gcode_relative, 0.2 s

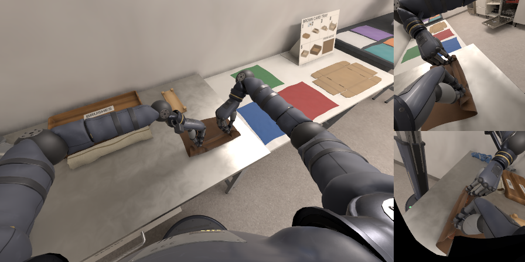R 498 -209 916, -32 -12 -94, -34 94 0, 0, tips 13 41 125, 21 50 126, 3 49 126, -13 47 122, -28 49 109. L 448 -72 916, -32 -12 -94, -34 94 0, 0, tips 11 -42 124, 21 -45 124, 1 -50 127, -12 -47 121, -28 -49 109. Base. Head -9 54. Camera 122 -11 1470, 57 -9 -81, -15 -99 0

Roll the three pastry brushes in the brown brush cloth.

T1 G91 G1 X5.5 Y2.1 Z-2.2 A-1.1 B3.0 C0.0 S0.0
T2 G91 G1 X6.1 Y2.5 Z-2.4 A-0.8 B3.1 C0.0 S0.0
